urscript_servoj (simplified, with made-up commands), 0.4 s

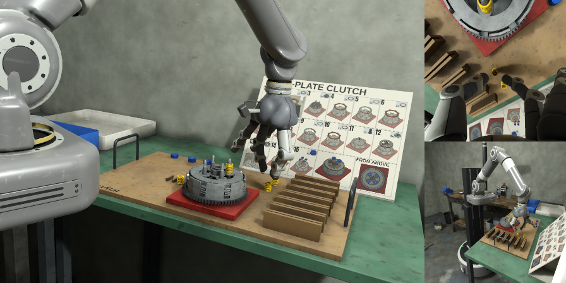R joints -8 38 -9 96 -7 55 -92, 639 9 77, -1 0 -100, 29 96 -1, 27, tips 0 -26 176, 30 124 158, 0 25 178, -30 124 158. Torso joints 781. Camera -69 -545 360, 66 71 -25, 74 -66 7
servoj([-0.1309, 0.6705, -0.1528, 1.6687, -0.1303, 0.9592, -1.6041])
rq_move(209)
set_thumb([0.000, -0.026, 0.176])
set_index([0.030, 0.124, 0.158])
set_middle([0.000, 0.025, 0.178])
set_ring([-0.030, 0.124, 0.158])
set_torso([0.781])

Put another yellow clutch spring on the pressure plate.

servoj([-0.1282, 0.6750, -0.1492, 1.6703, -0.1217, 0.9386, -1.6006])
rq_move(208)
set_index([0.030, 0.125, 0.157])
set_ring([-0.030, 0.124, 0.157])
